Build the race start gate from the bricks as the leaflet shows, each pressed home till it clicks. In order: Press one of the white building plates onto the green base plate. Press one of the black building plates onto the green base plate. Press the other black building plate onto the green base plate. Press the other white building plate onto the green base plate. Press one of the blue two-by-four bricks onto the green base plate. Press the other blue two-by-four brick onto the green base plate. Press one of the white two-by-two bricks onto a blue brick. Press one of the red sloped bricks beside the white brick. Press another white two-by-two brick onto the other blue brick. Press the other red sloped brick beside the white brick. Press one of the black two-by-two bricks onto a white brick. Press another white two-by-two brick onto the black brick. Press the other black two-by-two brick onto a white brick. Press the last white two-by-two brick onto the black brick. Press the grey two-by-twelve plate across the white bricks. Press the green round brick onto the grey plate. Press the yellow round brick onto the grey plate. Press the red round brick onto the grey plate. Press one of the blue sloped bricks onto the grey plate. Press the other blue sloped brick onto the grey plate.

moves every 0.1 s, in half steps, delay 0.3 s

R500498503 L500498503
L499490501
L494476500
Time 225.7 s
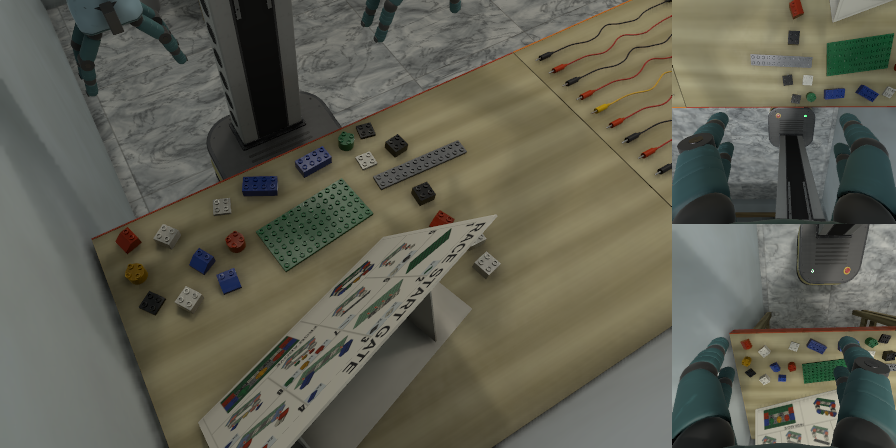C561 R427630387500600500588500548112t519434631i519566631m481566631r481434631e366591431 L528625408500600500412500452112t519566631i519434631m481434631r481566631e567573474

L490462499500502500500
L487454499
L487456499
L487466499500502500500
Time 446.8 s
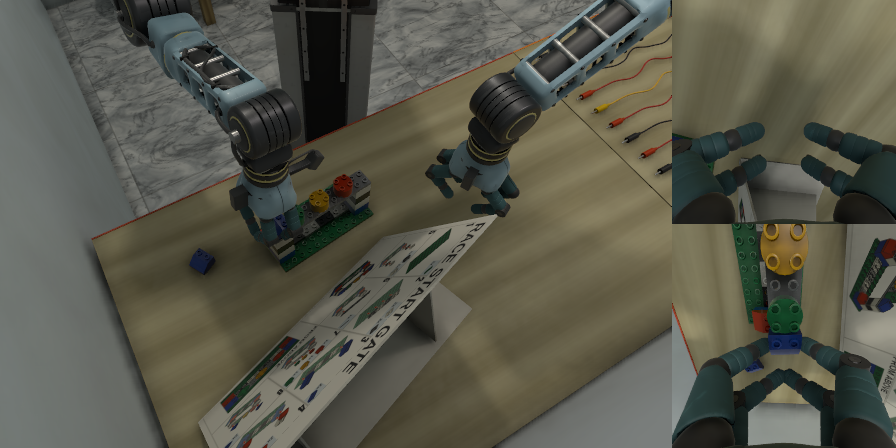C561 R474670340491599489559497420025t518481630i519522631m481505625r481495626e433623407 L554677358500600500582500443033t519525609i519476609m481475609r481524609e607582395

hold
R497518503
hold
hold
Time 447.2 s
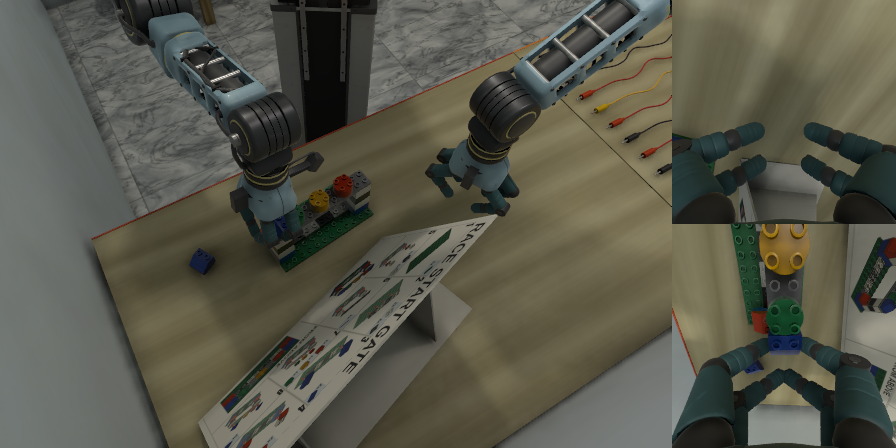C561 R474671340491599490559497420024t518481630i519521631m481505625r481495626e433623406 L554677359500600500582500443033t519525609i519476609m481475609r481524609e607582395

R497512503t500520492i500469486m500484491r500516491
R497508503t500507498i500489497m500494497r500506497
R497502503t500499500i500501500m500501500r500499500
R497500503t500497500i500503500m500503500r500497500
R499498501t500495500i500504500m500504500r500495500
Rt500482501i500516500m500523504r500477504
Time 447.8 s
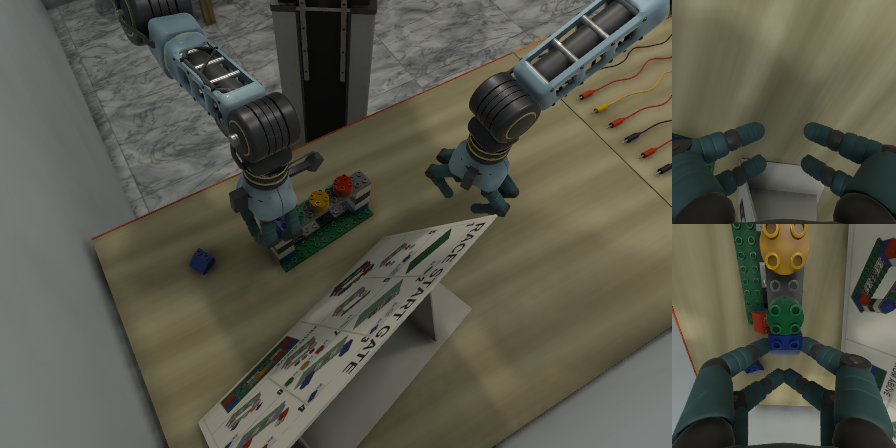C561 R474671340491599490559498419025t518481630i519522631m481505626r481494626e433623406 L554677359500600500582500443033t519525609i519476609m481475609r481524609e607582395

R497496503t501475501i500522500m500532505r500468505
R497494503t501483501i500516500m500529504r500471504
R496478502m500519501r500481501
R492466501500498500500m500510500
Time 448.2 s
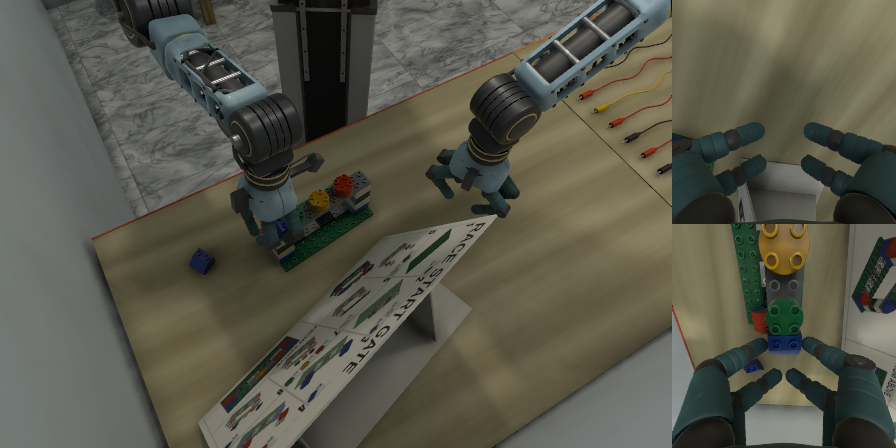C561 R474671340490599490559498420039t518473630i519528631m481513627r481487627e433623407 L554677358500600500582500443033t519525609i519476609m481475609r481524609e607582395

R461480495500488500500r500495500
R429506490500476500500
R398536485501468501500
R386554482501464501500m500501500
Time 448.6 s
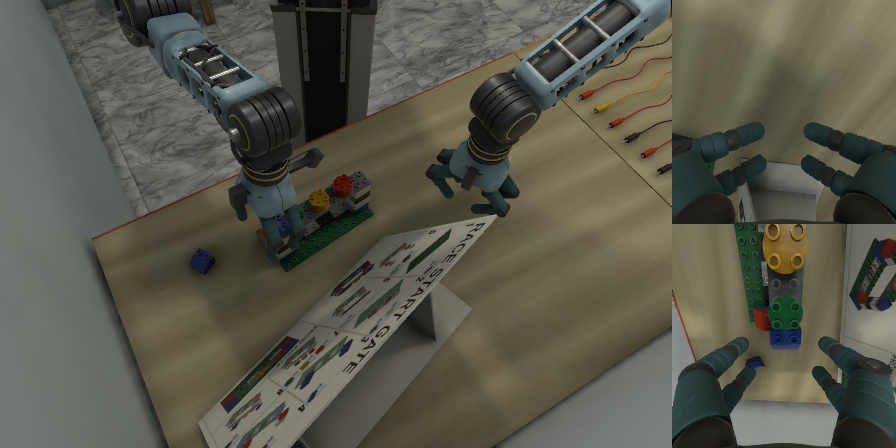C561 R473668340490599490560498420072t519456631i519544631m481541631r481459631e433623406 L554677358500600500582500443033t519525609i519476609m481475609r481524609e607582395

R390562483501464501500
R403562486501468501500
R423556491500474503500
R440548492499482501500
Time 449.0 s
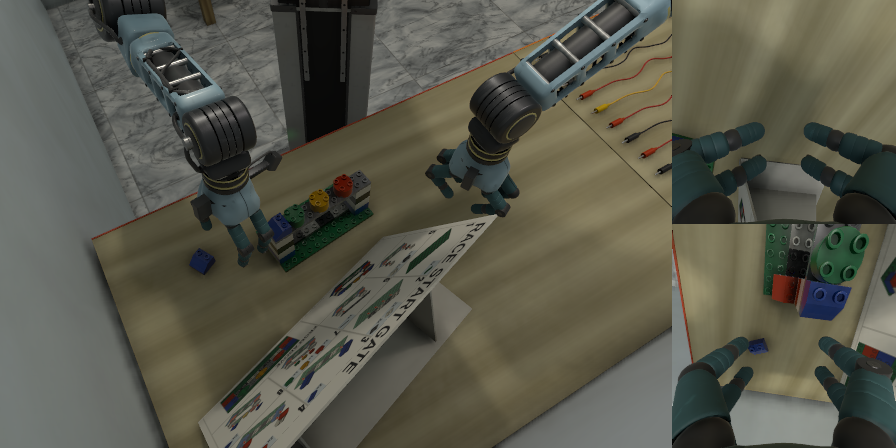C561 R458672337491599489573499431072t519456631i519544631m481543631r481456631e422623408 L554677358500600500582500443033t519525609i519476609m481475609r481524609e607582395

R461538495500488500500
R480530498
R492518501
hold
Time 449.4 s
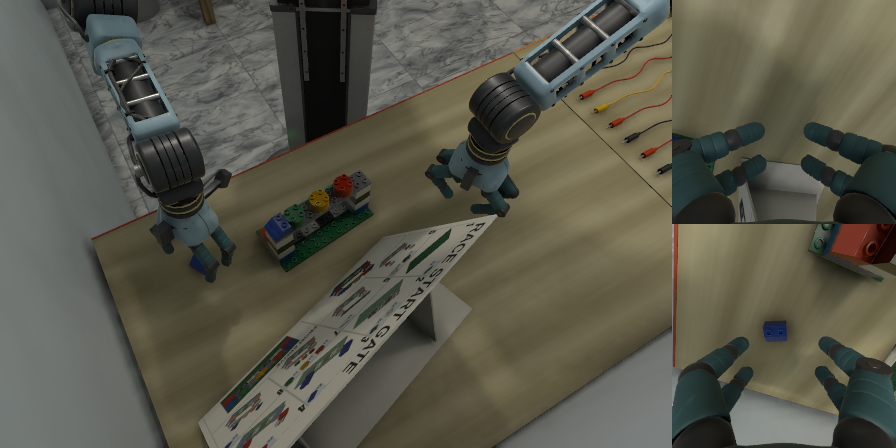C561 R443682335492599489583500445072t519456631i519544631m481544631r481456631e413621410 L554677358500600500582500443033t519525609i519476609m481475609r481524609e607582395

hold
hold
hold
hold
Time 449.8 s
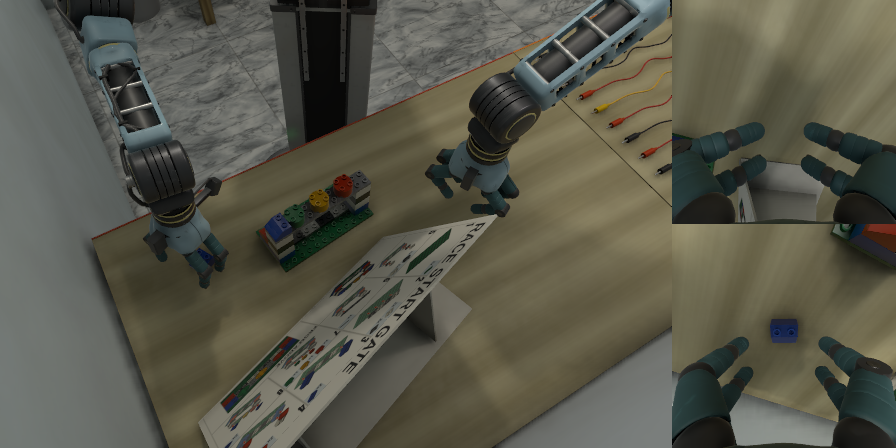C561 R440687334493599489585500447072t519456631i519544631m481544631r481456631e412621409 L554677358500600500582500443033t519525609i519476609m481475609r481524609e607582395

hold
hold
hold
R501498501
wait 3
R500518500t500511500i500488500m500488500r500512500
R501534501
R501534501t500511500i500488500m500488500r500511500
R500522503t500512500i500488500m500488500r500512500
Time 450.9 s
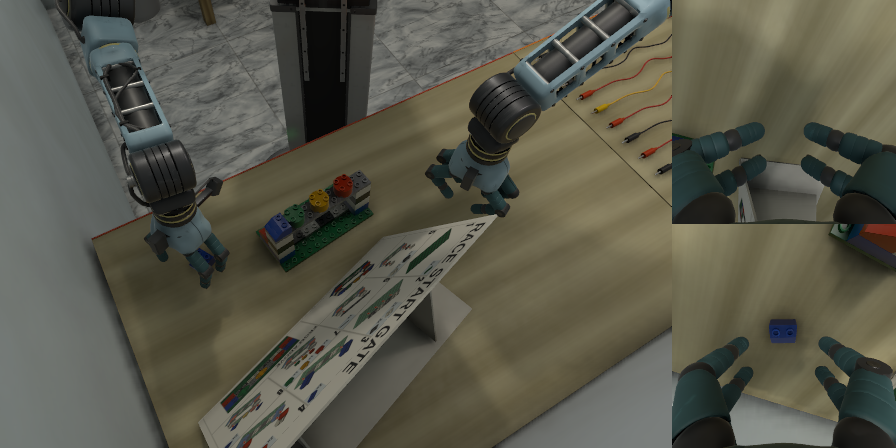C561 R441687334493599489585500447072t519456631i519544631m481543631r481457631e413621409 L554677358500600500582500443033t519525609i519476609m481475609r481524609e607582395

R499510501t500512500i500488500m500488500r500512500
Rt500513500i500488500m500488500r500513500
Rt500503499i500497499m500497499r500503499
Rt500508497i500488496m500488496r500512496
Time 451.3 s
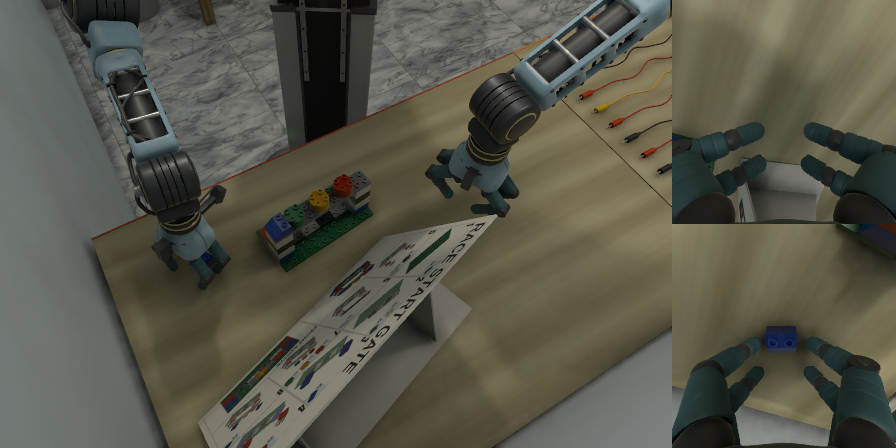C561 R441692334493599489585500447041t519472631i519529631m481528631r481471632e414621409 L554677358500600500582500443033t519525609i519476609m481475609r481524609e607582395

Rt500517493i500473489m500475489r500525489
R499496501t500526488i500461479m500464480r500536480
R500478503499498501500t500526488i500461479
R503454505499496501500t500527488i500460478m500479487r500522487
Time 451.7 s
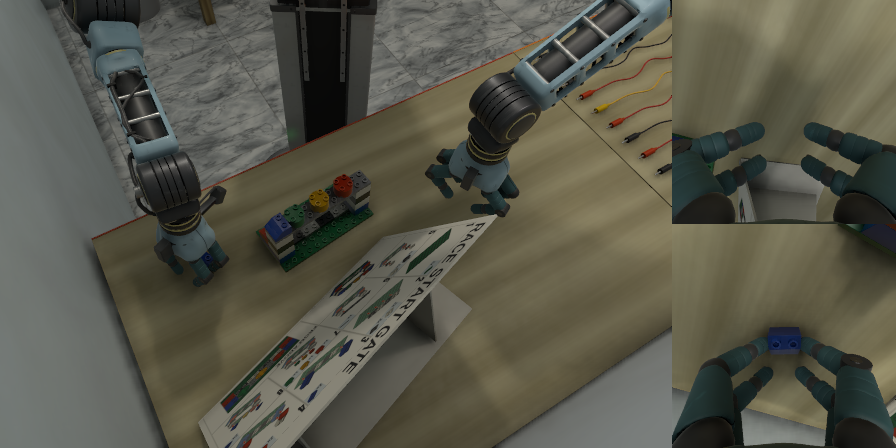C561 R441692334493599489585500447027t519479630i519522631m481517629r481483630e414621409 L554677358500600500582500443033t519525609i519476609m481475609r481524609e607582395

R516422512500480500500i500460477
R534400519500462500500
R557396529500434500500r500521486
R576406538500414500500
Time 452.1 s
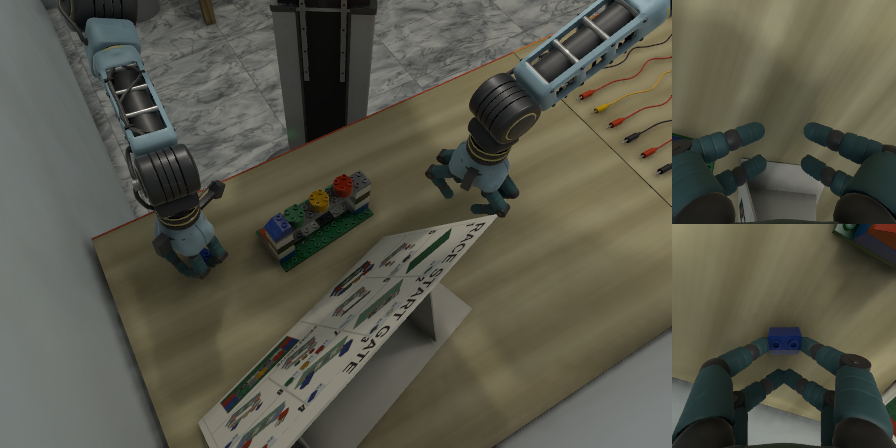C561 R441687334492599488586500449025t519480630i519521631m481505625r481495625e413621409 L554677358500600500582500443033t519525609i519476609m481475609r481524609e607582395

R588424543503402500500t500525488i500461478r500520486
R592440547503398500500
R592452547503396500500
R592462547503396500500
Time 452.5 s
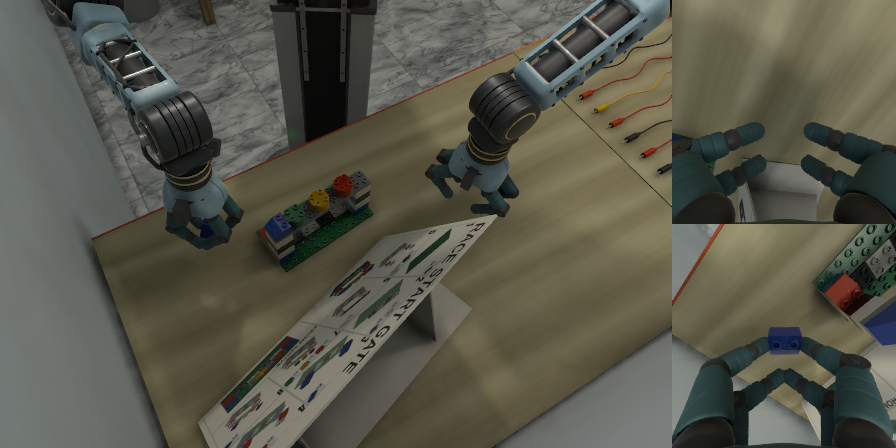C561 R452670339498599485599500487025t519481630i519521631m481505626r481495626e408619409 L554677358500600500582500443033t519525609i519476609m481475609r481524609e607582395

R592470547503396500500
R593476545504396498500
R593482545504396498500e534492461
R593486545504396498500e543492461
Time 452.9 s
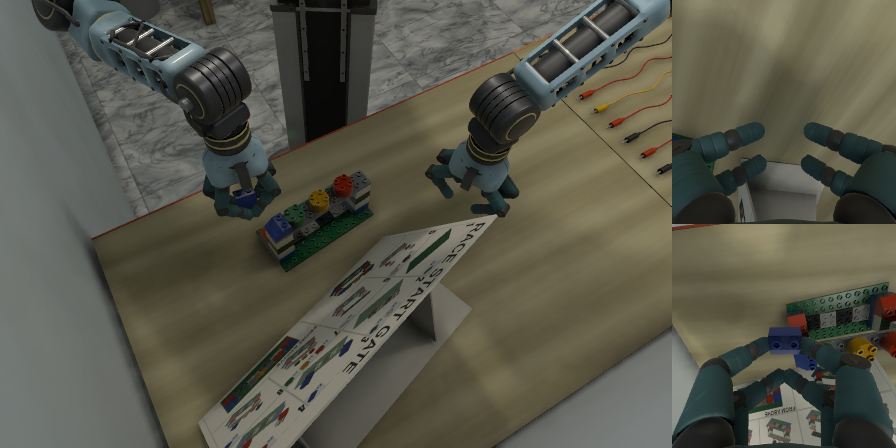C561 R469661347505599488587501549025t519481630i519521631m481505625r481495626e408617405 L554677358500600500582500443033t519525609i519476609m481475609r481524609e607582395

R592490547503396497500
R591492545501398499500
R591498545501398499500
R589502544503400497500
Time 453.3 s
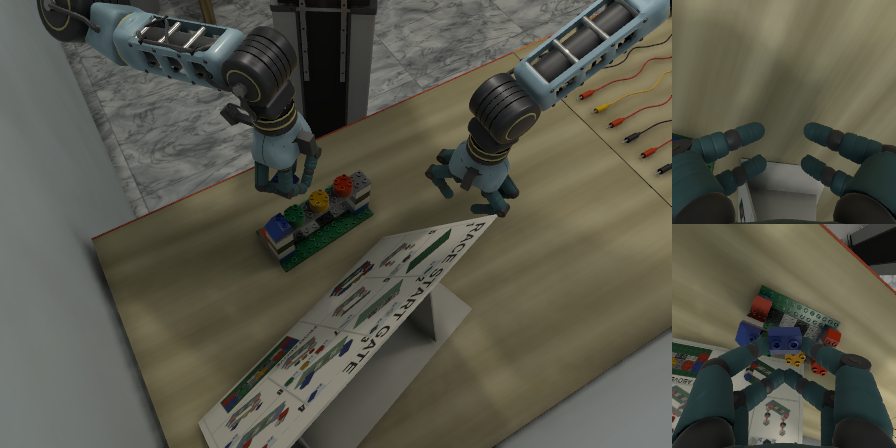C561 R486658355511599496540500591025t519481630i519521631m481505625r481495626e414615398 L554677358500600500582500443033t519525609i519476609m481475609r481524609e607582395

R585508543503406497500
R576514538503416497500
R559526530501432499500
R542534521501452499500
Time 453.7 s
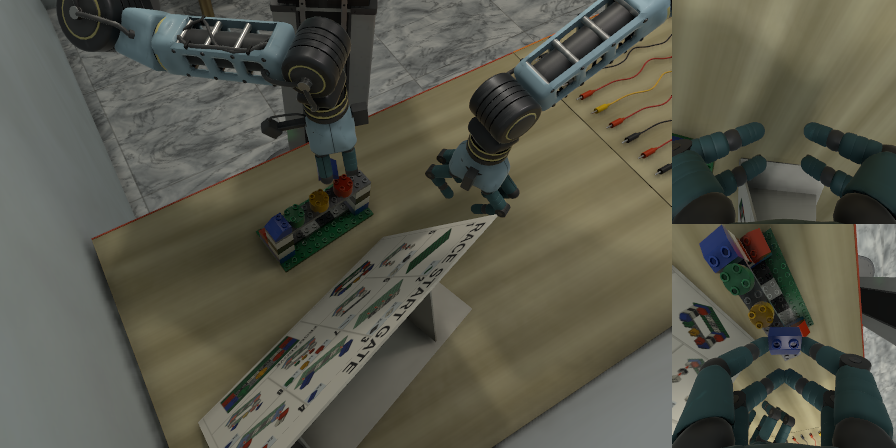C561 R503659363512599505479498598025t519481630i519521631m481505625r481495626e424612390 L554677358500600500582500443033t519525609i519476609m481475609r481524609e607582395

R521538513501472499500
R507532507
R499522504
hold
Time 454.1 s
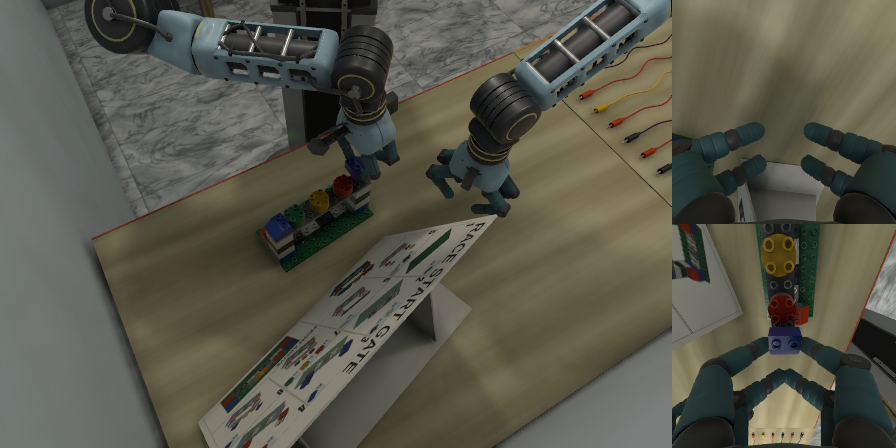C561 R513664368509599510442497582025t519481630i519521631m481505625r481495626e435610386 L554677358500600500582500443033t519525609i519476609m481475609r481524609e607582395

hold
Rt499525489r500520487
hold
hold
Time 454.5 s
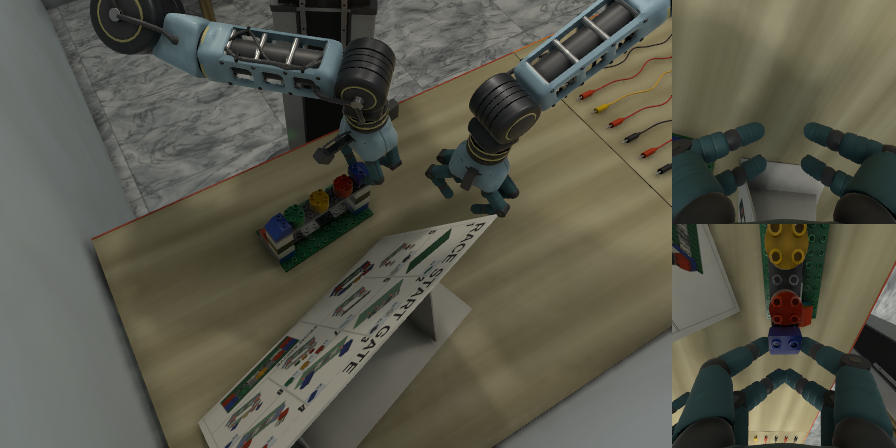C561 R513667368509599511440497580025t519481630i519521631m481505625r481495626e436611387 L554677358500600500582500443033t519525609i519476609m481475609r481524609e607582395

hold
R496502502
R496504502497500500500
R494506500
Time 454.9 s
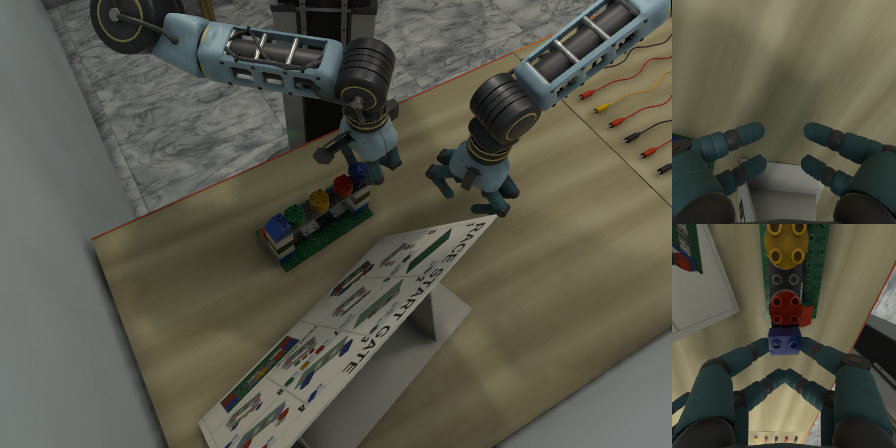C561 R514667368509599511440497580025t518481630i519521631m481505625r481495626e436611387 L554677358500600500582500443033t519525609i519476609m481475609r481524609e607582395

R494506500
hold
hold
hold
